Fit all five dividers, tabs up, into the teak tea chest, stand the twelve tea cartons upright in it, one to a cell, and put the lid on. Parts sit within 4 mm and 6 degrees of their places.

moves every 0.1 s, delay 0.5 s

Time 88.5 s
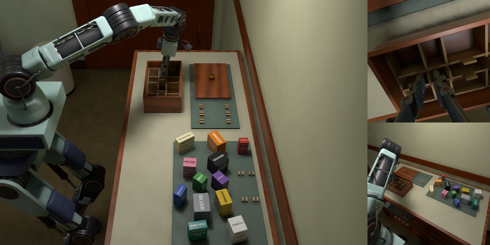C545 R477751579480598500500500400019e449649509

R503469480500503500500
R505476463500506499500
R506486453500511499500
R506492449499516499500
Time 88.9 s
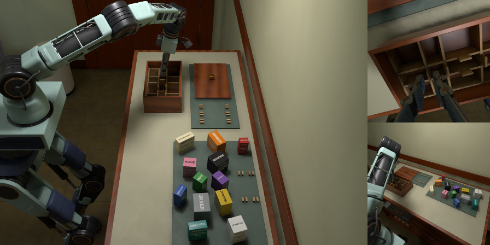C545 R477745579480598500500500400019e449647508

R506497449499519499500
R506499450499521499500
R506501449499523499500
R506502449499523498500
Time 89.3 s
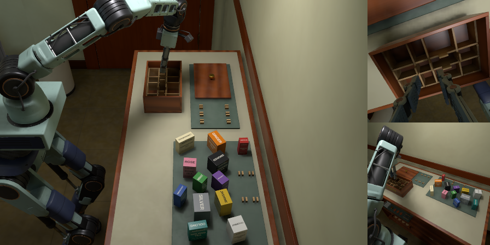C545 R479733568481598501493500400039e447636500

R506502449498522498500
R506501449498522499500
R506502449498522499500
R506502449498523499500
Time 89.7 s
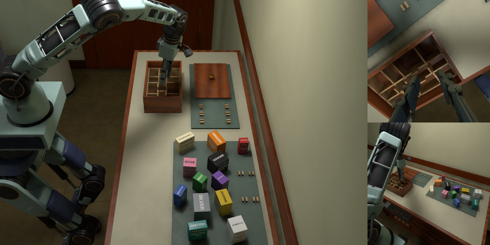C545 R482732545485599506463500407039e443623483

R506502449498523498500
R506502449498522499500
R506502448497522499500
R507501449497522499500
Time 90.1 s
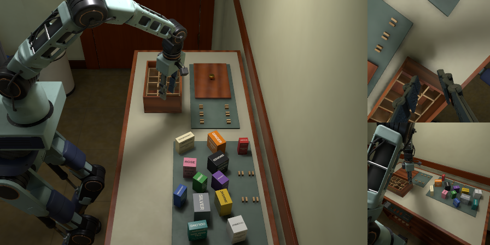C545 R485733523490599509434500425039e437615471

R506501450498522499500
R506502449498523500500
R506502449497523500500
R507502449497522500500
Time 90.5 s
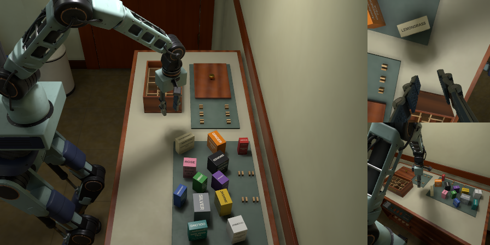C545 R488734500496600509412500452039e430610462

R506502449497522500500
R506502449497523500500
R506503450497522500500
R506503449498521500500
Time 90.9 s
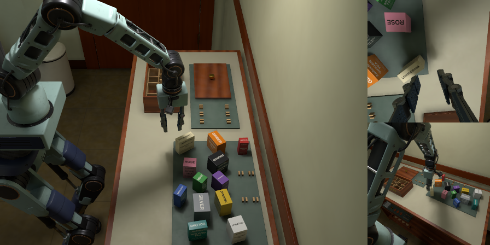C545 R491734478499600507401500485039e426608456

R506504449498520500500
R506506451498516500500
R506509454498511500500
R505511460499506500500
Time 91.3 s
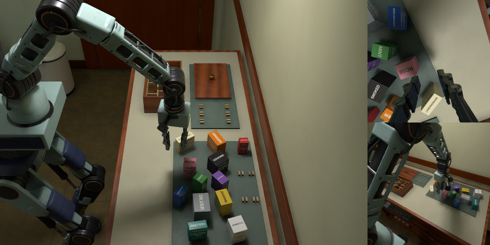C545 R494735455501600503402500520039e426608452

R503512473
R501512484499501500500
R501507494
hold
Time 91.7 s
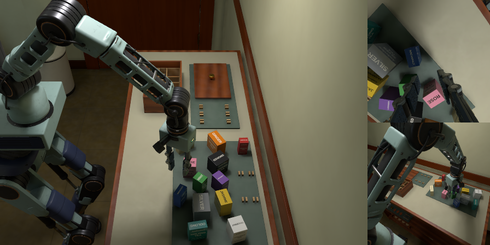C545 R497737433501600500411501546039e427612445

hold
hold
R500509501
R500517501
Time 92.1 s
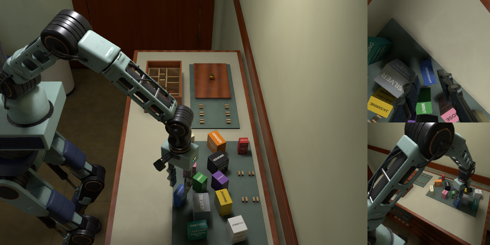C545 R498743422500600500413500549039e430618439

R500517500
R500512500
R500506500
R499502500
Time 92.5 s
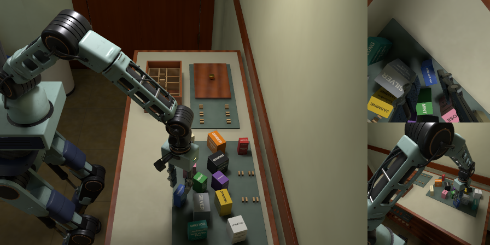C545 R498743422501600499413501549039e431618440

hold
R500500500500500500475
hold
hold
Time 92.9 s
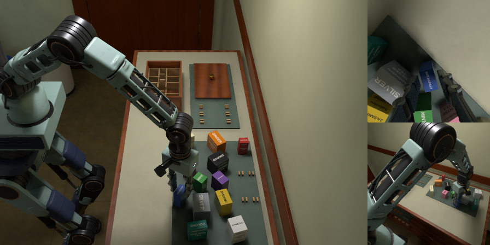C545 R498749423501600499413501549039e433622439

hold
hold
hold
hold
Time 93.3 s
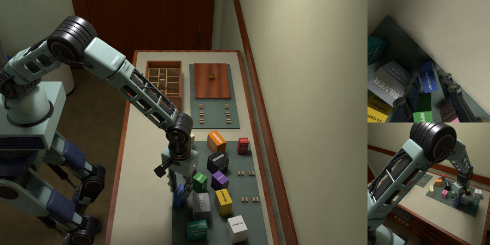C545 R498750423501600499413501549034e433622439

hold
R500491500
R500480500
R499469503500499500500
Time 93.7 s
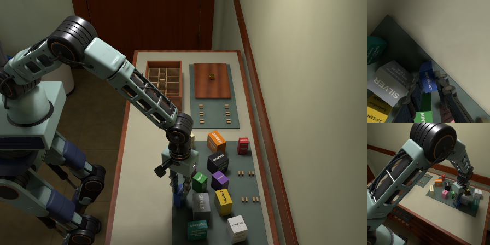C545 R498750423501600499413501549025e433622439

R499463508
R497459518500497500500
R495462529500495501500
R494470538500494501500
R493478544501494501500
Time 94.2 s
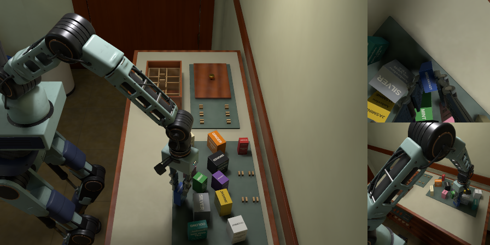C545 R498745423501600499413501549025e432619439

R492486548501494501500
R492491550500493500500
R492495551500493500500
R492498551501494501500
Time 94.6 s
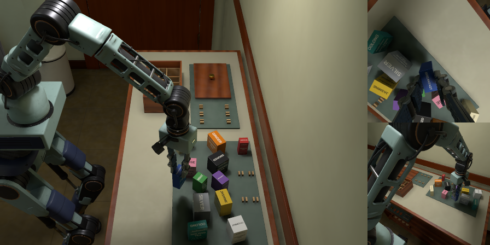C545 R497729430501600499411502545025e424610445

R492500551501494501500
R492500551500493500500
R491500552500493500500
R491500551501493500500
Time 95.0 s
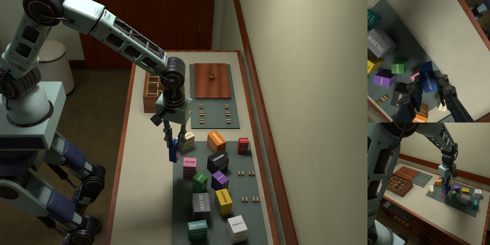C545 R493722451501600499407501536025e419603455

R492500550501493500500e502500512
R492500551500493500500
R491500551500493501500
R491500551501493500500
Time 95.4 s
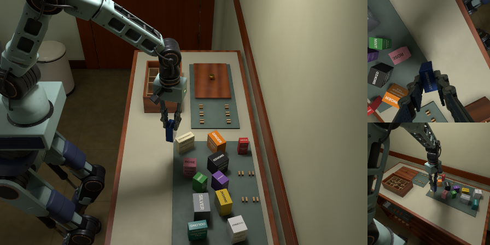C545 R489721473501600499404501526025e418600463

R492500551501494500500
R492501551501494500500
R492503551501494500500
R492504549501494500500
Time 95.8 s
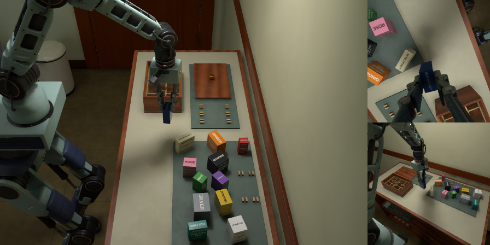C545 R485721496501600499401501516025e418600470

R492506546500496500500
R494509540500498500500
R496511529
R498511516
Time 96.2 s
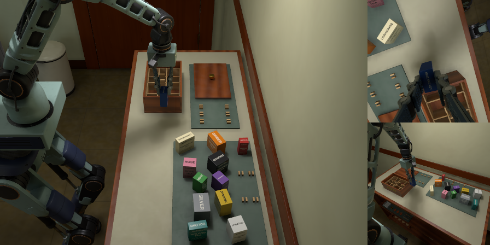C545 R481721518501600500400501506025e421601478

R499507506
hold
hold
hold
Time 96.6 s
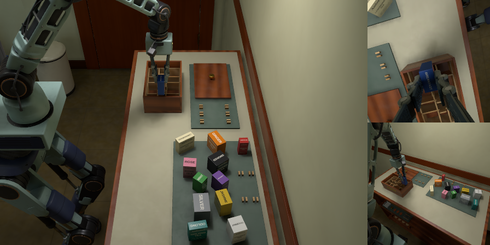C545 R477724538500600499400500500025e425606487

R500505500
R500510500
R500512500501500500500
R500511499
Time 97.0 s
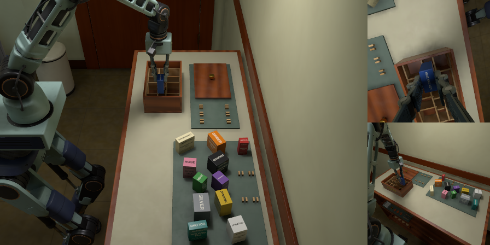C545 R477727543500600500400500500025e427608490

R500507499
R500503500
R500503500
R500506500
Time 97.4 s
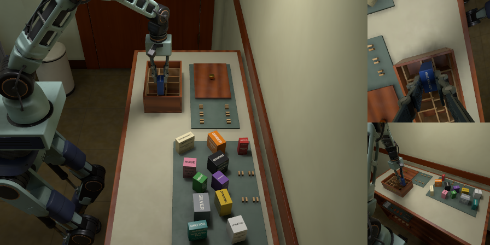C545 R477730543500600500400500500025e428608490

R500509500
R499511500
R500511500
R500510500
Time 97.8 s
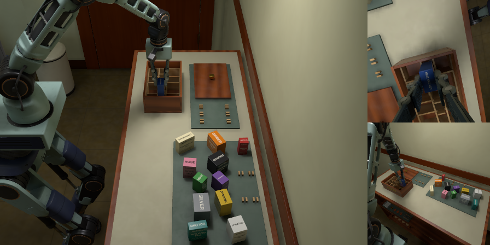C545 R477733543500600501400500500025e429610491

R500506500
hold
hold
hold
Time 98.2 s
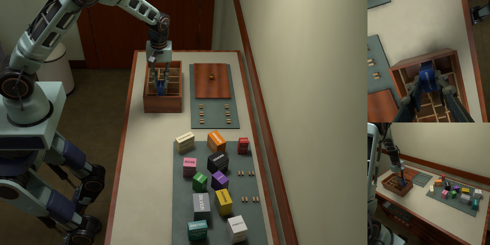C545 R477736543500600501400500500025e431611491

hold
R500508500
R500516500
R500519500
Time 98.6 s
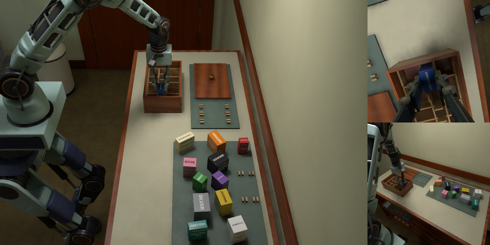C545 R477739543500600501400500500025e432612492

R500517500
R500512500
R500507500
hold
R500501500500500500510
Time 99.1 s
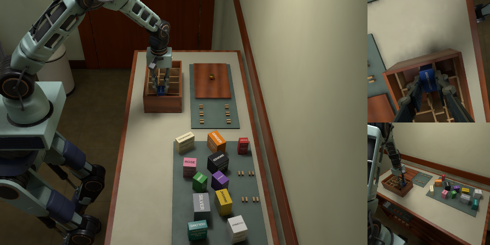C545 R477744543500600501400500500025e433614493

R500500500500500500508
hold
hold
hold
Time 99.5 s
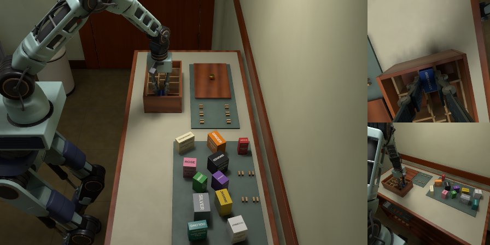C545 R477748543500600501400500500025e435617494

hold
R500491500
R500481498
R503473492500501500500
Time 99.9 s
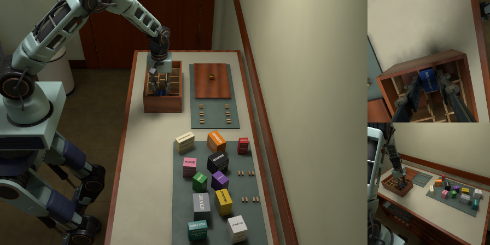C545 R477748543500600501400500500033e435617495

R507472483500504500506
R513481468500513500500
R517492455500521500500
R520499450500526500500
R520501450500528501500
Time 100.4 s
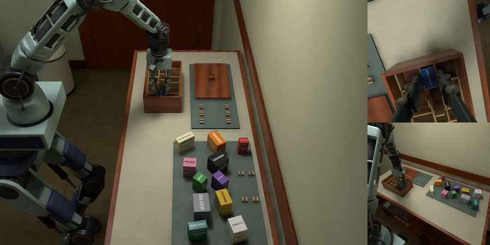C545 R477743542500600501400500500033e434615493

R519502451499528501500
R520504449499529500500
R520505449499529500500
R519505450500527500500
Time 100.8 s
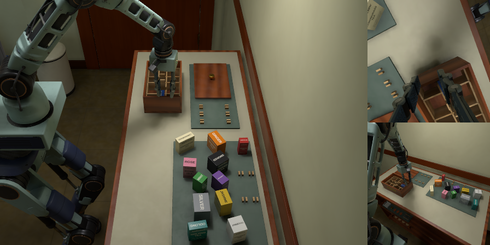C545 R483736526501600501403501523039e430609486

R519507453500524500500
R516509458499519500500
R512510469499510500500
R508510480499503499500
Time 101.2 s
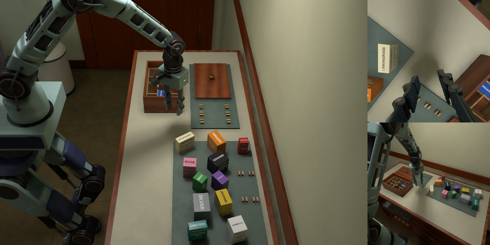C545 R492737504501600500422500563039e431609479

R504505491
R501502498500500500500
R500500500
hold
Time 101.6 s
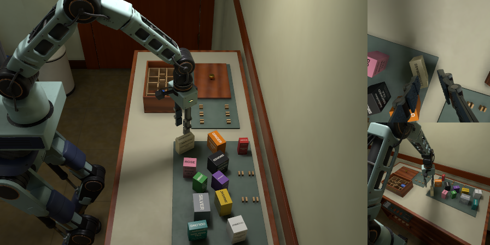C545 R500740485500600500446500584039e434612472

R500501500
R500508501
R500514501500499500500
R500515500
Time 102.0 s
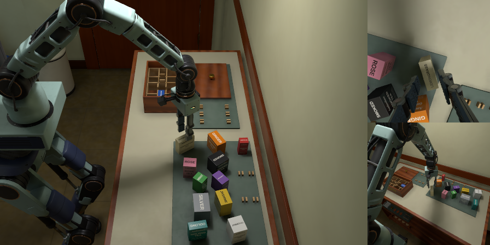C545 R502743481500600500447500585039e436614470

R500511500
R500506500
hold
hold
R500500500500500500474
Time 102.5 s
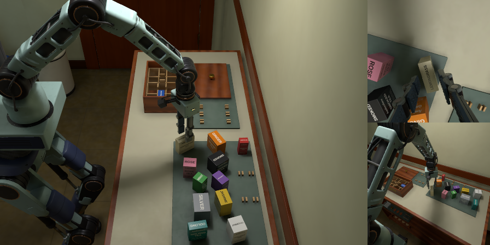C545 R502746482500600500447500585039e438616470

hold
hold
hold
hold
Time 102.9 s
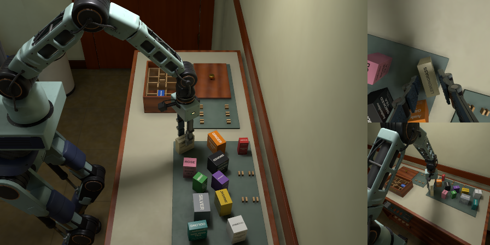C545 R502749481500600500446500584039e439618470

hold
hold
hold
R500490500
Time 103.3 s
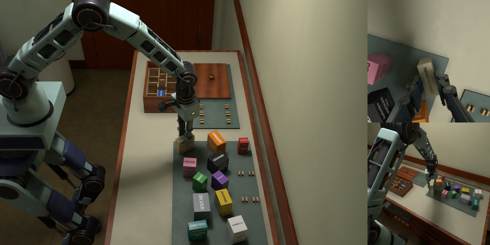C545 R502749481500600500446500584026e439618470

R500479501
R498468504500497500500
R497461510500494500500
R494460521500489500500
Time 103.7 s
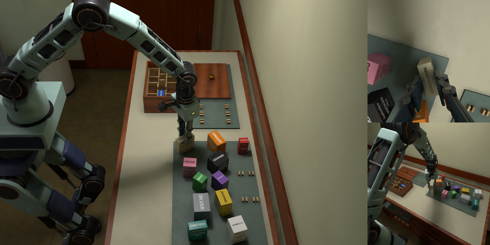C545 R502749481500600500446500584025e439618470

R490464532500484501500
R487473540499481501500
R486481546500480500500
R485489549500480500500
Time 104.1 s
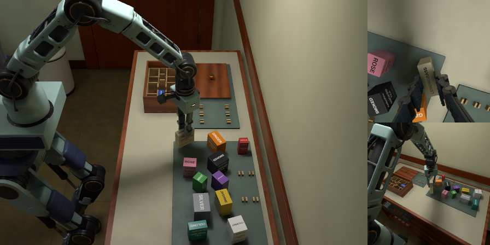C545 R501738483501600500444501583025e435613470

R485493549500481501500
R484497550500481501500
R484499551501480500500
R485500550501480500500
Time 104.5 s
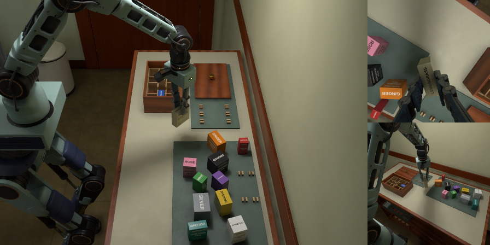C545 R496724498501600500425501566025e427606474

R485500551501480500500
R485502551500481500500
R484503550500482500500
R486504546501486499500
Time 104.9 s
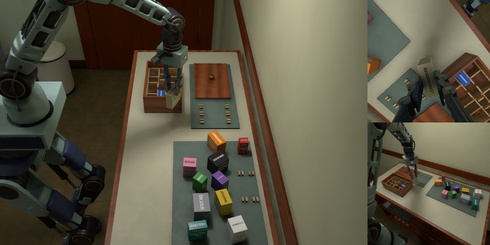C545 R489721520500600499409501541025e425605481

R487506541501490500500
R490509530501495500500
R494510519
R498506508
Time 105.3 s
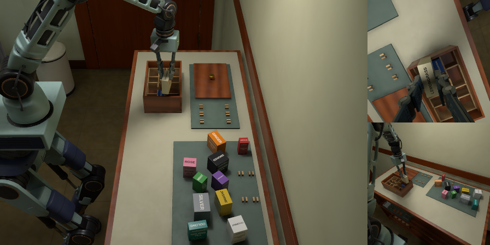C545 R482722542500600499401500512025e426607489

R500502502500500500500
hold
hold
R500504499
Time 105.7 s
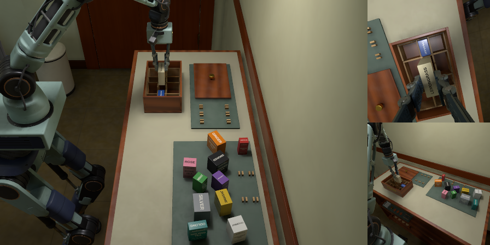C545 R477725558501600500400501500025e428611498

R500509499
R500512500499500500500
R500511500
R500507501
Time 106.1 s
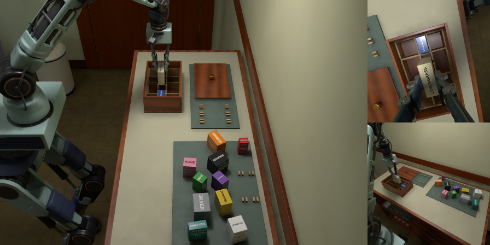C545 R476726559501600500400501500025e429612499

R500503500
R500503500
R500506500
R500509500
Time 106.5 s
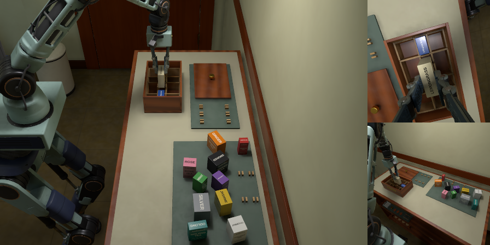C545 R476730559501600499400501500025e430614500

R500511500
R500511500
R500510500
R500506499
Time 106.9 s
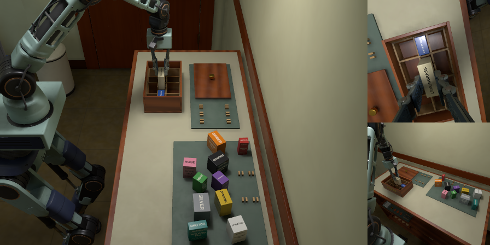C545 R477732559501600499400501500025e431615501

hold
R500500500
hold
hold
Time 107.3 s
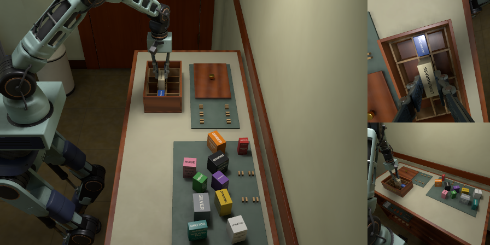C545 R477737559501600499400501500025e432617502

hold
R500507500e504505499
R500514500e507508501
R500518500
R499516500
R499511500
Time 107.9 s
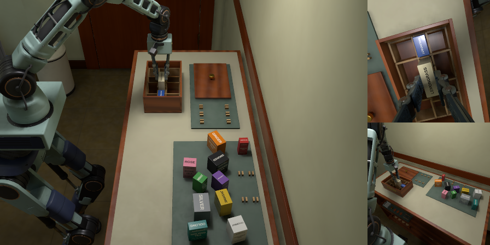C545 R477738559501600499400501500025e433617502

R500505500
R500502500
R500501500500500500510
R500500500500500500508
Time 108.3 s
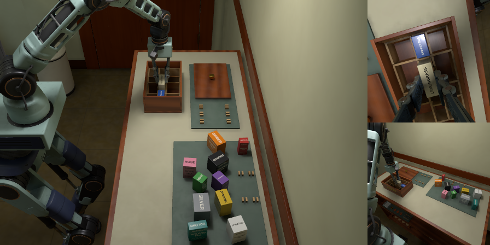C545 R477743559501600499400501500025e435620503

hold
hold
hold
hold
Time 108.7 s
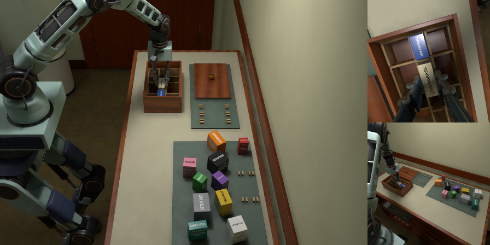C545 R476747559501600499400501500025e436622504

R500492500
R501482499
R505474493500501500500
R510472485500502500540
R518480473500507500540
R525489464500513500540
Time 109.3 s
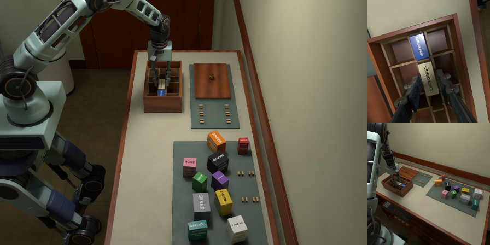C545 R476747559501600499400501500033e436622504

R529496458500517500534
R529499457500518500500
R530501457500519500500
R530502457500520500500
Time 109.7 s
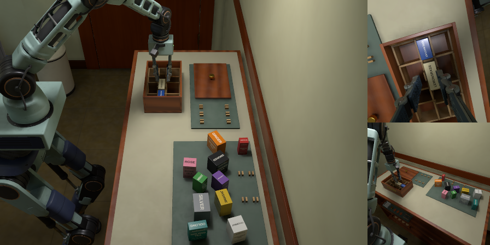C545 R479736556501600499400501501036e433616500

R529503458500520500500
R528504458500519500500
R529504457500519500500
R529503457500519500500
